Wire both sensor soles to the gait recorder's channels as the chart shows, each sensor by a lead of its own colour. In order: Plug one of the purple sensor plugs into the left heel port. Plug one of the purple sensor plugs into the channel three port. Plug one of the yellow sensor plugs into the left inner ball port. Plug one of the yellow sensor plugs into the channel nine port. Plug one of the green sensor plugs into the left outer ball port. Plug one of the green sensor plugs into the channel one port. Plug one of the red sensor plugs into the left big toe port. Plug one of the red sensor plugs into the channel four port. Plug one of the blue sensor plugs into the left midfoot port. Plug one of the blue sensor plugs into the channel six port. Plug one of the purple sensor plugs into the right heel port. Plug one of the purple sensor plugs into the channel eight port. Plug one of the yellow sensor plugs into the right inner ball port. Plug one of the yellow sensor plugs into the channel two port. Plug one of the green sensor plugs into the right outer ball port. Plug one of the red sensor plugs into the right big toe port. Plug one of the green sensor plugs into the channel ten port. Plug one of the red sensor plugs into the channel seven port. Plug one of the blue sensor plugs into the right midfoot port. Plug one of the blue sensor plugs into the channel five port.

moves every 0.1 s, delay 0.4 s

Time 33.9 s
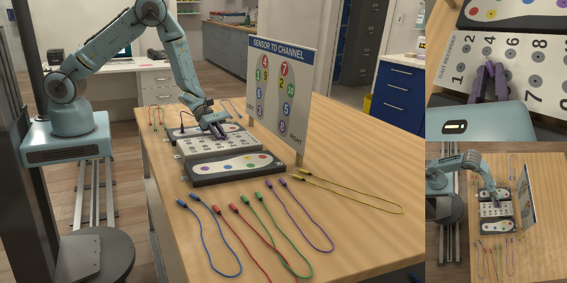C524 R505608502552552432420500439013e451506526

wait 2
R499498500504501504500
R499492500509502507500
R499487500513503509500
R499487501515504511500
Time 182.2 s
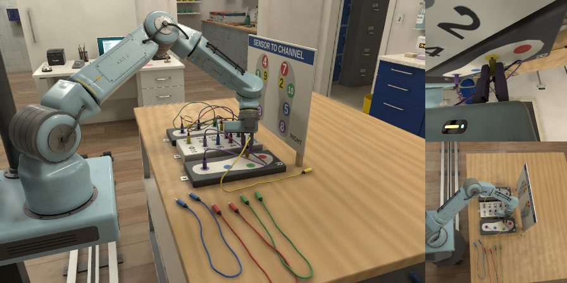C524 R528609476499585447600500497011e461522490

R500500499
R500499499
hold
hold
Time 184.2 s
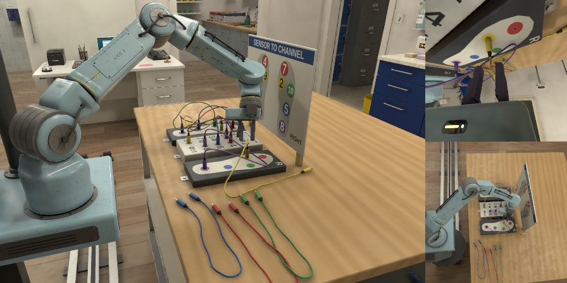C524 R529596476499585448600500497023e459516487

R499488503516507498500
R499487503516507498500
R499487503516506498500
R499487503516506497500
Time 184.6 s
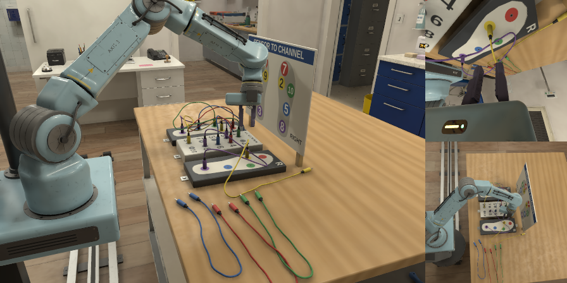C524 R528586477496593463599500490023e458506480

R501489501515506496500
R506493491513506497500
R511498481511505497500
R516501473512505497500
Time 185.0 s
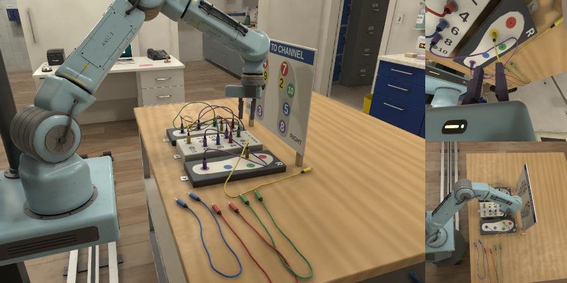C524 R528581478497599483598500481023e457497471

R518501468514506496500
R520502465515507495500
R521502464515507494500
R522505466515506494500
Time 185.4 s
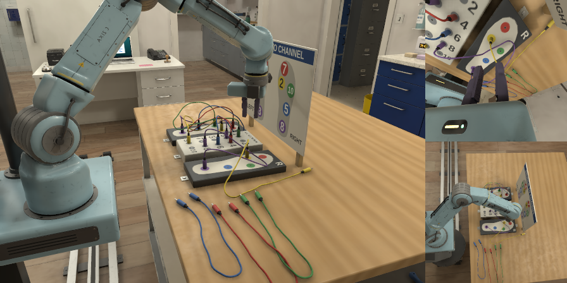C524 R531579473502600506596500471023e457491462

R524511470515506494500
R527519477515507493500
R527526486514507493500
R526532493513506493500
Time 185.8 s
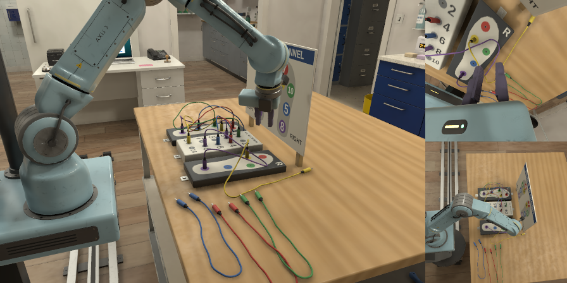C524 R540579458511596527592500462023e464489448

R525535499512505493500
R522535502507503496500
R519532502
R515527503
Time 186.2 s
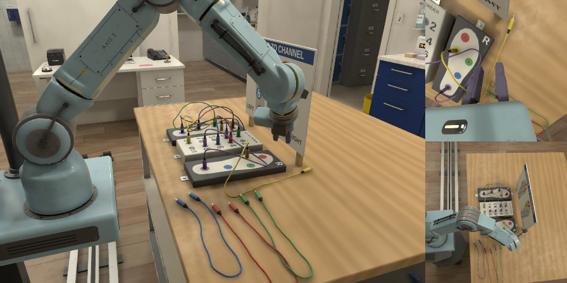C524 R552588449524586545588500453023e474493436

R512521501
R507512501
hold
hold
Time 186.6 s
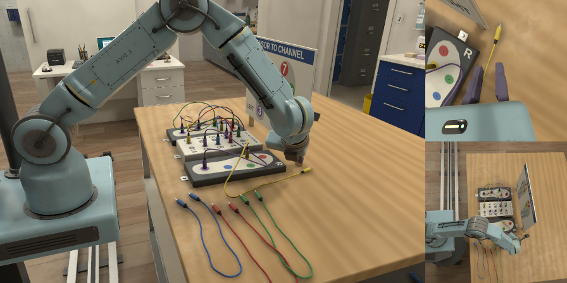C524 R561603450530581551586500449023e486504431

hold
R501504506506498497500
R502508511512496494500
R503511511514495492500
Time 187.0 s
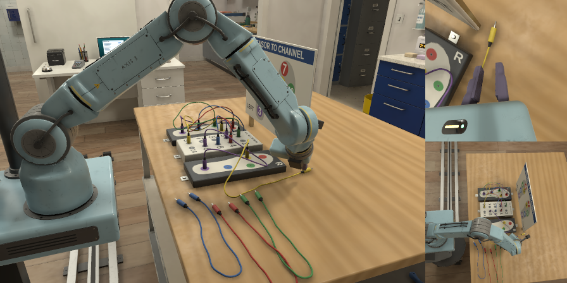C524 R563607450530581551586500449023e490509431

R502510512514495492500
R502510512515494493500
R502510511514495493500
R502511508510497495500
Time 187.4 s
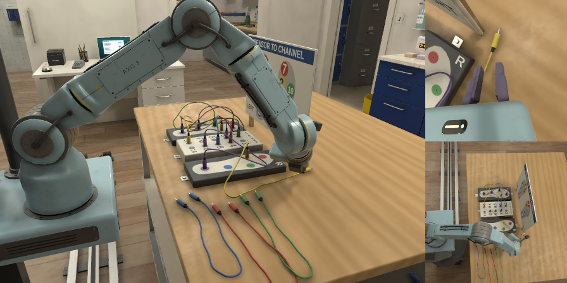C524 R564609453532573560588500453023e492511426

R501511506505498498500
R501510502
R500506501501500500500
R500502500
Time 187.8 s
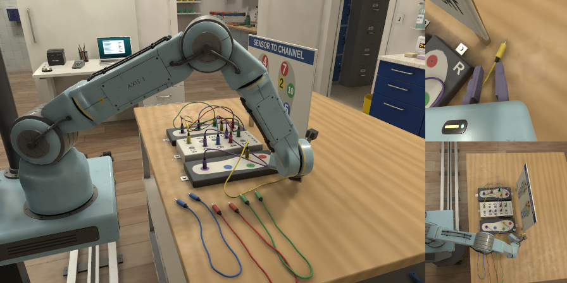C524 R565614458534556576591500459023e498519416

hold
hold
R500502500500500500477
hold
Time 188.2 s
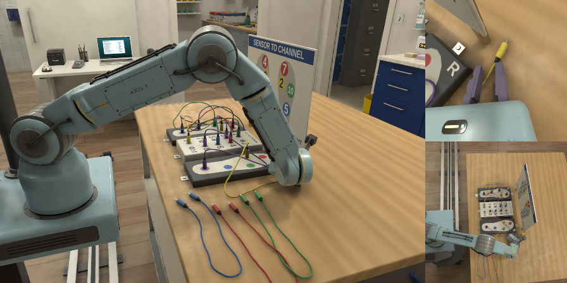C524 R565617459534553578592500460023e501524415

hold
hold
hold
hold
R501501499
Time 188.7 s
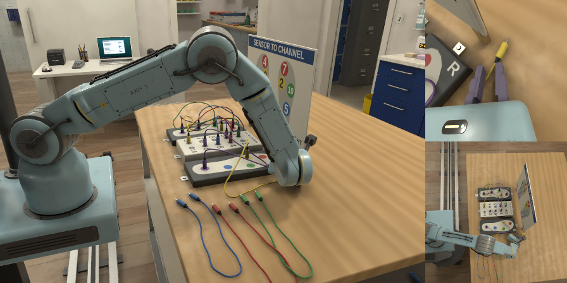C524 R565617459534552578592500460020e501524414

R501500494
R501498487
R500498481
R500498480
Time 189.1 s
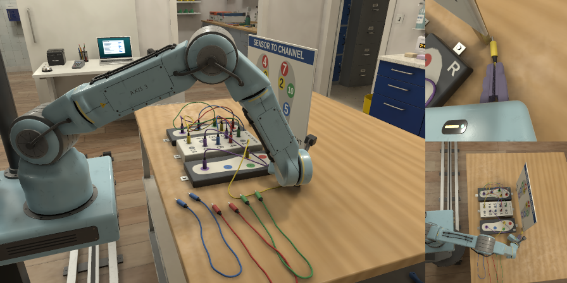C524 R565617459534552578592500461002e501524414

R500500479
R501501479
R500501481
R500500483
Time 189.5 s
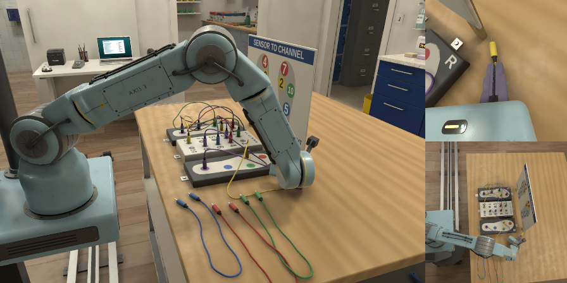C524 R565616454534553578592500460002e500524412

R500500489
hold
hold
hold
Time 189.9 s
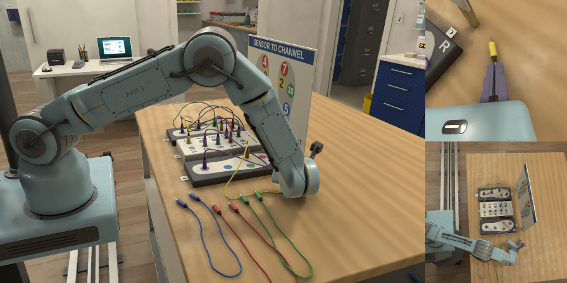C524 R565617445534553578592500460002e500524407

R500500500500500500521
hold
hold
hold
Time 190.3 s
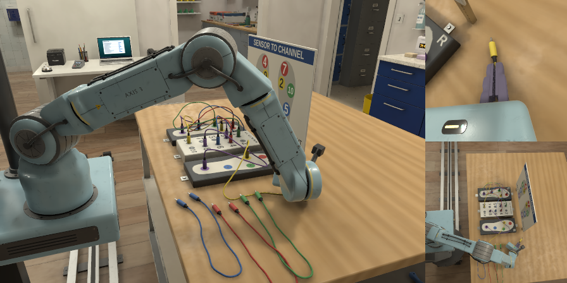C524 R565617442534553578592500460002e500524405

hold
R503498504500499500500
R507494509500498500500
R510494513500498500500
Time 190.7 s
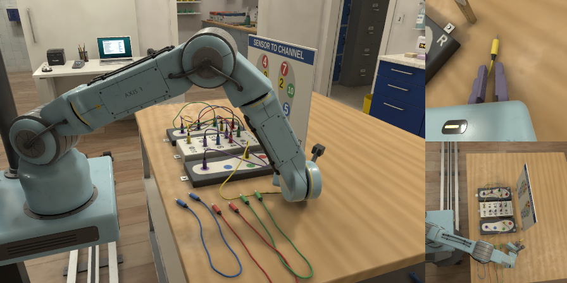C524 R565617442534553578592500460022e500524405

R510495514500498500500
R508501512
R505506507
R502508504
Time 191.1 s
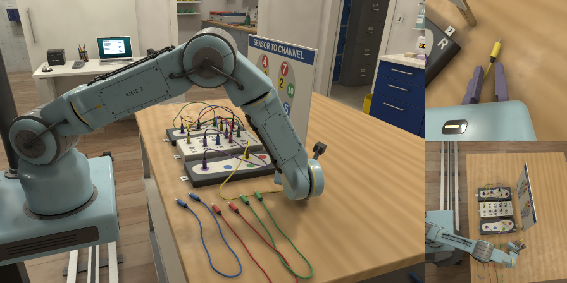C524 R567615444532553578592500462023e500524406

R500507501
R500505500
R500503500500500500477
hold
